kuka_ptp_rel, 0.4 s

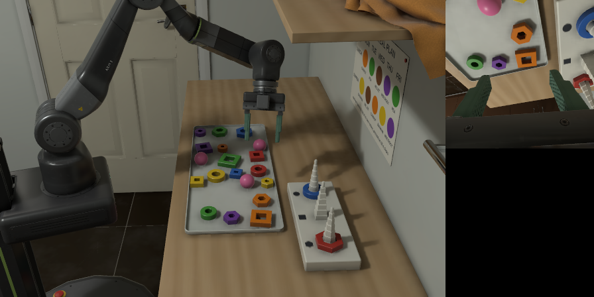R joints 1 45 74 -24 75 -53, 587 -156 986, -20 -39 -90, 88 -47 0, 72. Torso joints 463. Base. Camera 154 -1232 1619, 25 83 -50, 95 -30 -3

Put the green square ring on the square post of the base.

PTP_REL {A1 -8.88, A2 0.79, A3 3.89, A4 3.57, A5 -0.02, A6 11.97}
